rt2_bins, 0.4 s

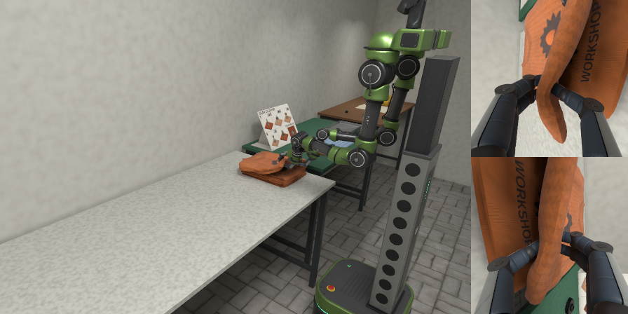R 549 -19 898, 74 34 -58, 61 3 79, 17, tips 0 -15 141, 12 19 144, -12 19 143. L 553 126 932, 77 -27 -58, -61 -3 -79, 0, tips 0 7 141, 12 -10 144, -12 -10 144. Base. Camera -389 1734 1670, 58 -73 -36, -77 -64 3

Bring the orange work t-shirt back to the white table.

0 124 128 127 128 128 128 199 128 135 127 128 123 127 128 123 128 128 128 128 128 128 128 255 128 128 128 128 128 128 128 128 128 128 128 128
